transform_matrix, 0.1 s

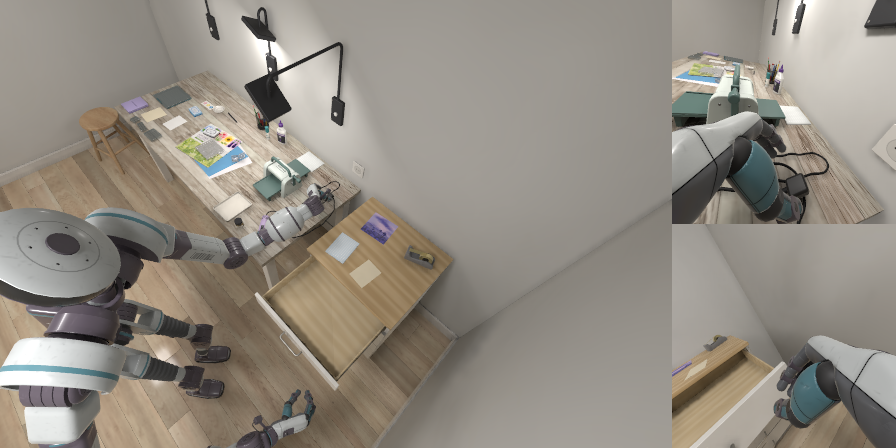R 627 -196 792, 17 82 -55, 98 -20 1, 14, tips 21 41 153, 30 75 155, 6 75 155. L 686 802 827, 52 46 -72, 68 -73 2, 78, tips 22 -10 153, 30 -108 155, 6 -109 154. Camera 681 -316 2176, 4 56 -83, 100 0 6
right matrix: 0.102 0.981 0.167 0.627 0.537 -0.196 0.820 -0.196 0.837 0.006 -0.547 0.792; gripper: 0.014; thumb: 0.021 0.041 0.153; index: 0.030 0.075 0.155; middle: 0.006 0.075 0.155
left matrix: 0.519 0.678 0.520 0.686 0.495 -0.735 0.465 0.802 0.697 0.016 -0.717 0.827; gripper: 0.078; thumb: 0.022 -0.010 0.153; index: 0.030 -0.108 0.155; middle: 0.006 -0.109 0.154

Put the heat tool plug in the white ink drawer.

right matrix: 0.102 0.981 0.167 0.627 0.537 -0.196 0.821 -0.196 0.838 0.006 -0.546 0.793
left matrix: 0.524 0.669 0.527 0.704 0.488 -0.743 0.457 0.812 0.698 0.017 -0.716 0.811; gripper: 0.069; thumb: 0.022 -0.015 0.153; index: 0.030 -0.103 0.155; middle: 0.006 -0.104 0.154
